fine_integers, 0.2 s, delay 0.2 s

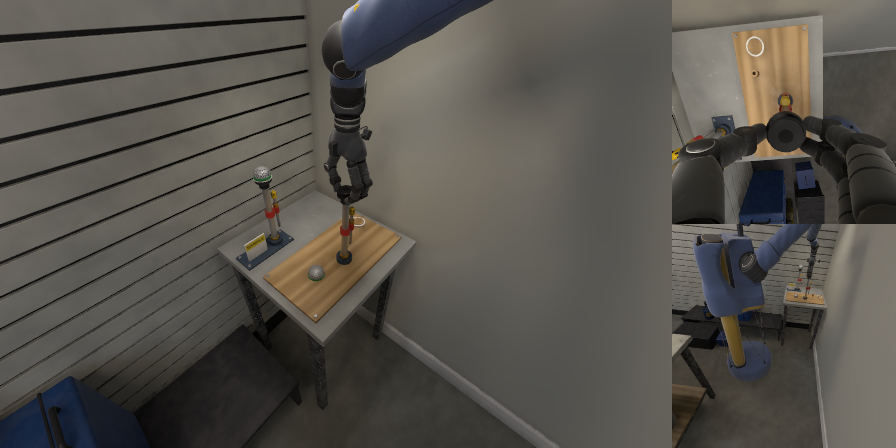R 759 115 1048, 1 1 -100, -62 -78 -1, 42, tips 0 -33 175, 15 33 178, -15 31 177. Base. Head 11 40. Camera 140 14 1463, 75 15 -65, 20 -98 0
75851,11532,104774,-29563,10354,-63,4236,0,-3252,17543,1517,3348,17753,-1517,3119,17682,0,0,0,2003,7016

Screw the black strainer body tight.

75924,11464,104722,-22936,21420,10,2755,0,-1485,17028,1517,1698,17351,-1517,1969,17384,11,3,1,1997,7018
